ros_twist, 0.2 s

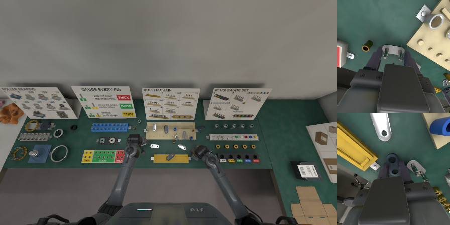R 242 -198 14, 0 0 -100, 86 -51 0, 32. L 313 213 33, -1 0 -100, 35 -94 0, 63. Base. Head 0 69. Camera 216 0 950, 36 0 -93, 0 -100 0

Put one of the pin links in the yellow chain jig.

right_twist: {linear: {x: 0.000, y: -0.002, z: -0.002}, angular: {x: 0.00, y: 0.00, z: 0.00}}
right_gripper: {position: 0.024}
left_twist: {linear: {x: 0.000, y: 0.000, z: -0.021}, angular: {x: 0.00, y: 0.00, z: 0.00}}
left_gripper: {position: 0.063}
cmd_vel: {linear: {x: 0.000, y: 0.000}, angular: {z: 0.00}}
head: {pan: 0.00, tilt: 0.00}
